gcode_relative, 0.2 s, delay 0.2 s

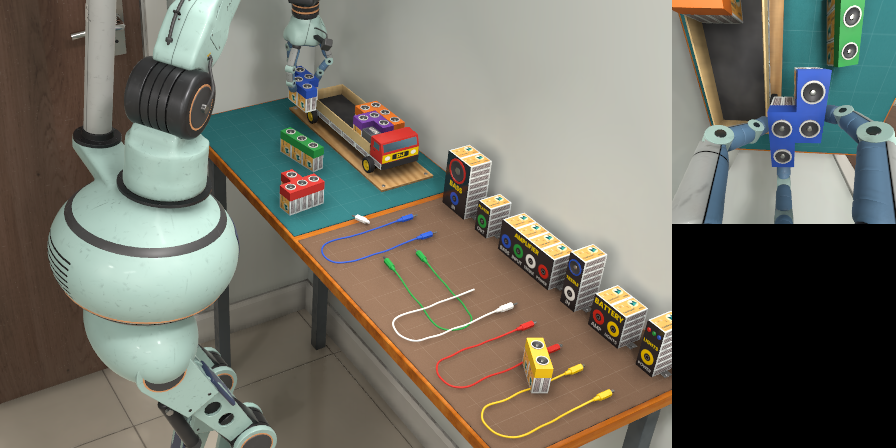R 428 340 128, 3 2 -100, -89 46 -2, 67, tips 0 -24 147, 45 26 146, -41 23 146. Base. Camera -560 -1417 1104, 44 70 -56, 86 -50 4

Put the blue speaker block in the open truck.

G91 G1 X24.1 Y-28.6 Z10.7 A-0.1 B-0.2 C-0.3 S52.0
